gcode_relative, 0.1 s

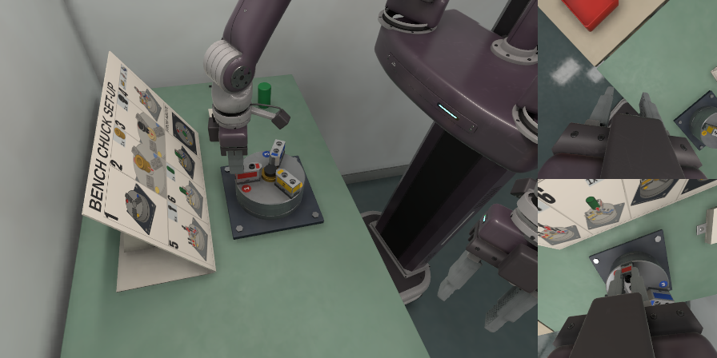R 515 -61 128, 0 1 -100, -31 -95 -1, 16. L 337 348 229, 31 17 -94, 49 -87 1, 48. Base. Camera 633 372 624, -26 -58 -77, -93 37 4

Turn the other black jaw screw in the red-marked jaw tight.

T1 G91 G1 X-0.2 Y2.8 Z0.3 A-0.1 B0.0 C12.6 S15.8
